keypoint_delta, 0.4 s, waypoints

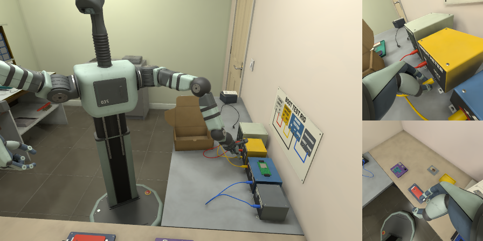R -421 404 485, 41 67 62, 25 57 -78, 13, tips 12 22 104, 12 59 105, 5 36 62, -8 34 56. L 321 739 922, 49 86 -15, -7 -13 -99, 2, tips 13 -29 105, 13 -50 105, 5 -37 57, -8 -35 51. Base. Camera 788, 1 49 87, 100 -1 0

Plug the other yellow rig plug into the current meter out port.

L510499498500501505499500496t501494498i501506498m500500500r500500500 B500500500
